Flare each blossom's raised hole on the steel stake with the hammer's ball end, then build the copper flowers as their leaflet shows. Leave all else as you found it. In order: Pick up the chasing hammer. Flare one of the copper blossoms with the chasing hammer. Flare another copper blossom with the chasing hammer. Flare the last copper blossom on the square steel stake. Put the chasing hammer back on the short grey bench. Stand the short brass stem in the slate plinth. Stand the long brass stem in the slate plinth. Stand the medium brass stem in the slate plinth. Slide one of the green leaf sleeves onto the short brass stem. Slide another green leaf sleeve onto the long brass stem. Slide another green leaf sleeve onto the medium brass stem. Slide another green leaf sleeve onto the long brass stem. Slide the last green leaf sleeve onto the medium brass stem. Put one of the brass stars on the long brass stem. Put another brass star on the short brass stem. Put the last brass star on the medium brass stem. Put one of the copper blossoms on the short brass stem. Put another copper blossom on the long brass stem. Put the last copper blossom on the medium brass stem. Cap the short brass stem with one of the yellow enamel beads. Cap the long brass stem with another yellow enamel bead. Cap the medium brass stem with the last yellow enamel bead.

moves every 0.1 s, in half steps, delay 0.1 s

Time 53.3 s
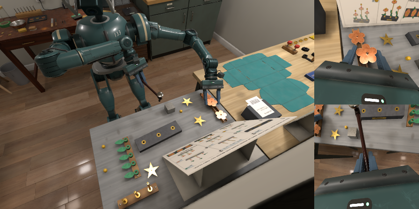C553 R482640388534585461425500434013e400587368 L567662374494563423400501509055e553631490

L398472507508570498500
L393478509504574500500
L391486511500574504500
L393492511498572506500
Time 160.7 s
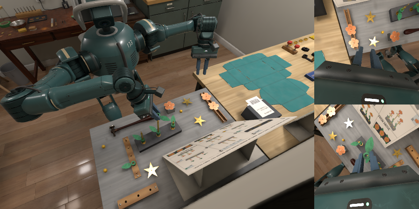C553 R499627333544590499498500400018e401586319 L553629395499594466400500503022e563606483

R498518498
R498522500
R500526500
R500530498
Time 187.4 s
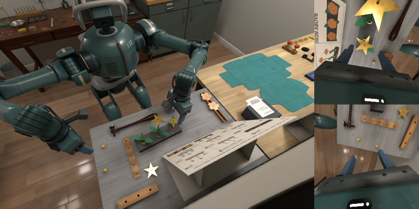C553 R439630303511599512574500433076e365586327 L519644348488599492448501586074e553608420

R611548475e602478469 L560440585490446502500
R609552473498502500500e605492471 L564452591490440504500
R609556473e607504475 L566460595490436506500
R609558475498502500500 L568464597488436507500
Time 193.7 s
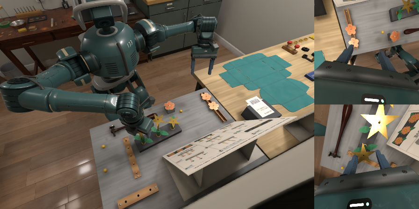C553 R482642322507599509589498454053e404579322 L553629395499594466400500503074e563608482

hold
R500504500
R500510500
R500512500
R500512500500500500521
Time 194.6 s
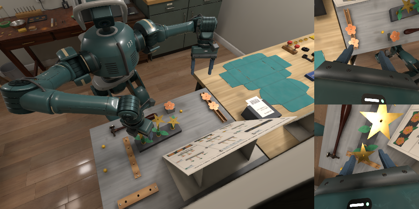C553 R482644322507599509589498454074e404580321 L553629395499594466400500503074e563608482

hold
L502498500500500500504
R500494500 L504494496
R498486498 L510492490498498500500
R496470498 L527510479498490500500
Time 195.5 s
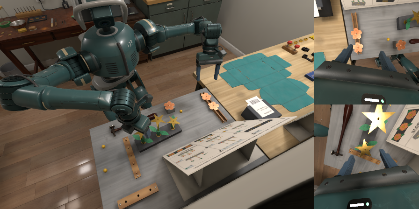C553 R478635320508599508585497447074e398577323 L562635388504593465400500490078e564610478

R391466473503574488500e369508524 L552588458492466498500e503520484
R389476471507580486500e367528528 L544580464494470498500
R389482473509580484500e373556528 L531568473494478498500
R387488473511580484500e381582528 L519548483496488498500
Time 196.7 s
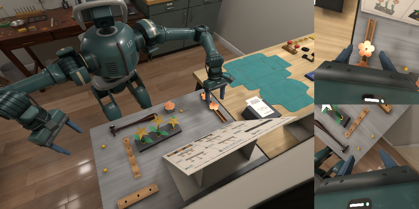C553 R423628307534594493480500402074e341606339 L575662377516591462408500462078e565616473

hold
L500508496500498500494
L500520492
L502534490
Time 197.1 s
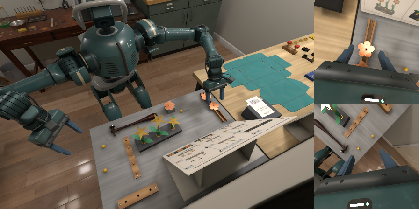C553 R423628307533594493480500402074e341606339 L575663376516591462408500461072e565617472

L504542490500500502500
L504534492
L502520494
L500510496
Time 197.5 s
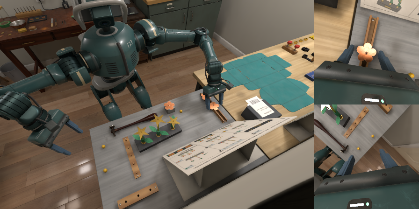C553 R423628307533594493480500402074e341606339 L576671374515591462408499461072e565620470

L500508498500500500476
hold
hold
hold
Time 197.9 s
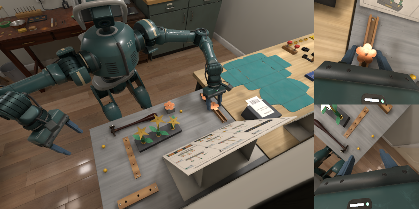C553 R423628307533594493480500402074e341606339 L576672374515591462408499461057e565620470

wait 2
L500498500
L500492500
L498484500
L484464493500504500500
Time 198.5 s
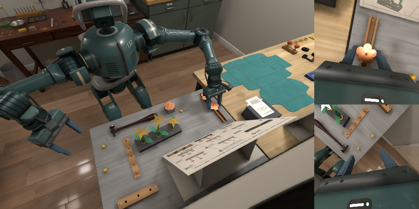C553 R423628307533594493480500402074e341606339 L576670374515591462408499461057e565620470

L467444480502512500500
R498500500 L436438463506532500500
L408442448508552500500
L395448441506562500500
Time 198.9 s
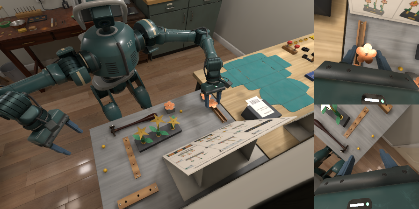C553 R423628307533594493480500402074e341606339 L565659368509592463403500478057e566616461

L393456439504564500500
L391460439502564502500e490484417
L389464437500564502500e486482417
L387468437496564502500
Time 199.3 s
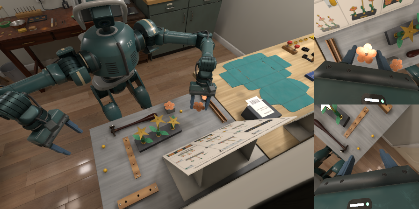C553 R423628307533594493480500402074e341606339 L545650357492593465402500520057e564614448

L389476439494560504500
L403488443492546504500
L420504452494530502500
L453516474496514502500
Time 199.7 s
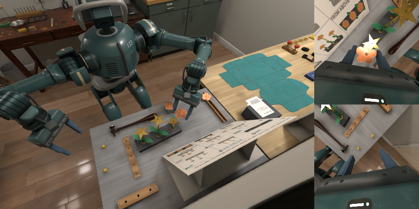C553 R423628307533594493480500402074e341606339 L519645342475592469422500562057e557613426

L484522491
L500516500
L500508500
L500504500
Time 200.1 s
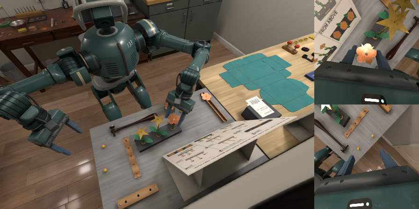C553 R423628307533594493480500402074e341606339 L515648340473591468424500565057e556615426

hold
hold
hold
L500510502
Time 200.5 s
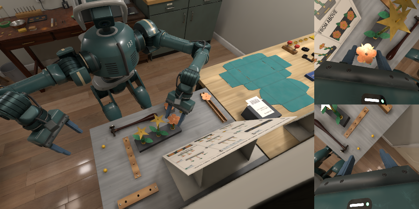C553 R423628307533594493480500402074e341606339 L515649340473591468424500565057e556615426

L500516504
L502514504
L502510500
L500508500
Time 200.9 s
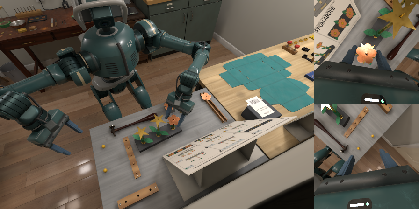C553 R423628307533594493480500402074e341606339 L515652340473591468424500565057e557616426

L500508500
L500506500
L502506500
hold
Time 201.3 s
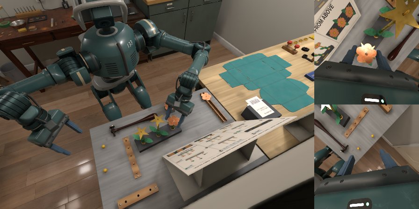C553 R423628307533594493480500402074e341606339 L515653340473591468424500565057e557617426

hold
hold
L500506500
L500508500500500500516
hold
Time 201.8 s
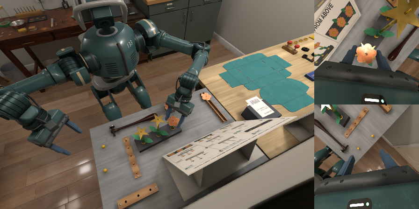C553 R423628307533594493480500402074e341606339 L515654340473591468424500565057e557617427

L500502500
hold
hold
L502494502
L504488504
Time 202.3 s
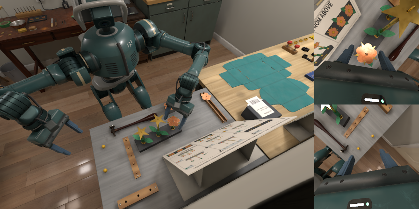C553 R423628307533594493480500402074e341606339 L515655340473591468424500565073e557617427

L506476508
L513468517500498498505
L538464540502486498500
L563470565506472498500
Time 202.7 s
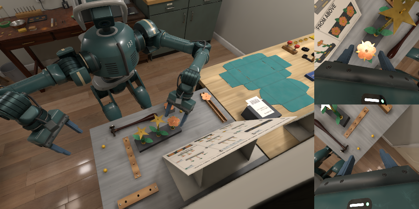C553 R423628306533594493480500402074e341606339 L518649343474591468422500563078e559614431

L576486580506458498500
L580502584506448498500
L582512584506444498500
L582518582504444498500
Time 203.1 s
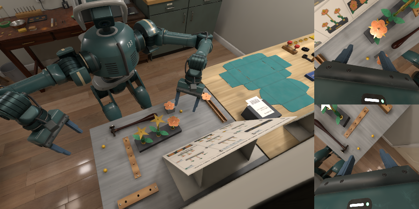C553 R423628307534594493480500402074e341606339 L532646359485593465408500538078e564613447

L584522582500444498500e505496602
L584524582498442498500
L582528580496442500500
L579532576494446500500
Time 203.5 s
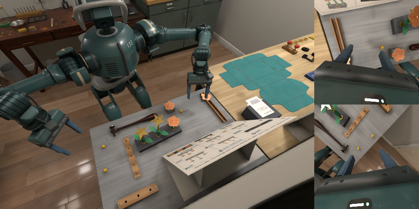C553 R423628307534594493480500402074e341606339 L551651377503593463400501495078e565613469

L569534567496458500500
L556534553498472500500
L535530530498486498500
L517522513
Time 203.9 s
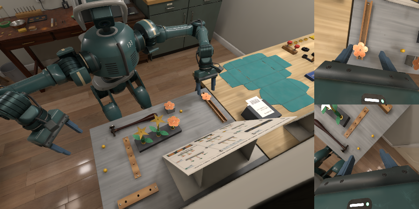C553 R423628307534594493480500402074e341606339 L567659392515592463408500462078e561615488

L508512504
hold
L500502500
hold
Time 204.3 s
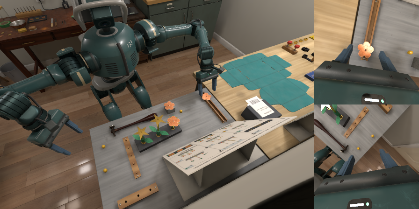C553 R423628307533594493480500402074e341606339 L568661393516591463408500462078e561615489

hold
hold
L500508498500500500495
L502518498
L502534496500500502500
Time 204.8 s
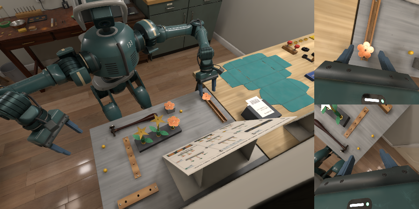C553 R423628307533594493480500402074e341606339 L569663393516591463408500462073e561616488

L502542494
L502534494
L502520496
L502510498
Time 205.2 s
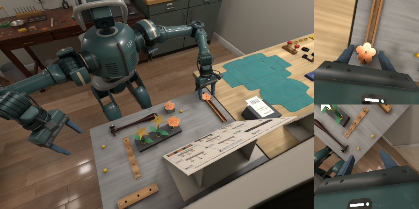C553 R423628307533594493480500402074e341606339 L569670392515591463408500462073e561618488

L500506498500500500475
L500504498
hold
hold
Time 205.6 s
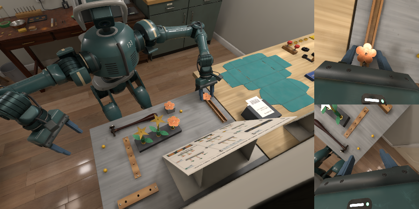C553 R423628307533594493480500402074e341606339 L569671391515591463408500462057e561618487

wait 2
L500498500
L500492500
L498482498
L486462489500502500500
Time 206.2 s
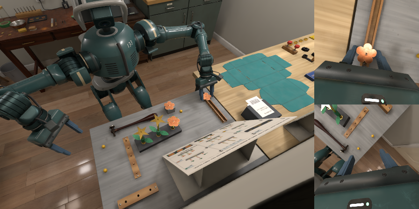C553 R423628307533594493480500402074e341606339 L569671391515591463408500462057e561618487

L471444477500506500500
L446434453504520500500e516484449
L425434434506534500500e520482421
L413438426506542500500e517482403
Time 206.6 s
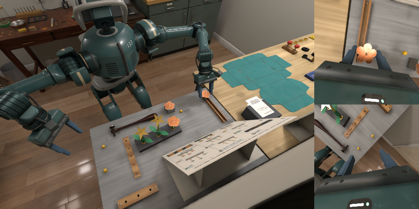C553 R423628307533594493480500402074e341606339 L560658384511592463404500472057e564615476

L411440426506546502500e511484398
Re500500500 L409442426504548502500e503480398
L409446424502548502500e495476398
L408450422500548500500
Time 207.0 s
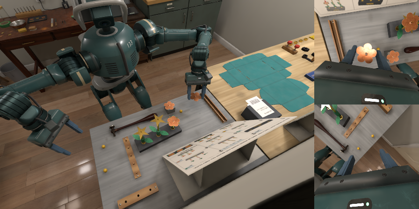C553 R423628307533594493480500402074e341606339 L541645367497594465400500507057e565610453

L408450422498548502500
L408450422496546502500
L408454422496546502500
L406458422494546502500
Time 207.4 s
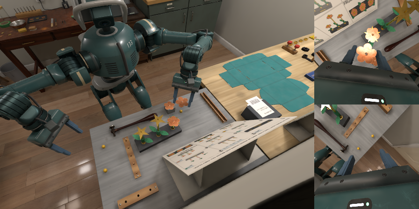C553 R423628307533594493480500402074e341606339 L520634350484593467409499542057e558605430

L408462422492542504500
L417474428494530504500
L429488439496518502500
L458506464
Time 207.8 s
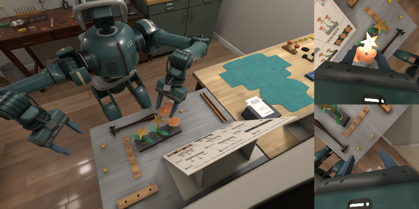C553 R423628307533594493480500402074e341606339 L503627335473592470424499564057e549603415

L487518487498502500500
L502516498
L502508500
L500504500
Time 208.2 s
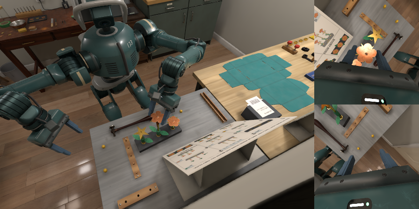C553 R423628307533594493480500402074e341606339 L497629331472591470426500567057e545604410

hold
L502502500
hold
hold
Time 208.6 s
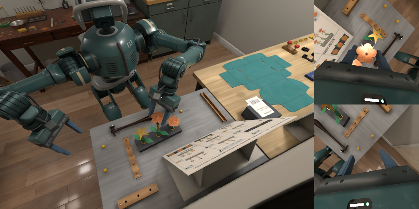C553 R423628307533594493480500402074e341606339 L497630331472591470426500567057e545604410

hold
L500506504
L500512506
L502514504
L502510500
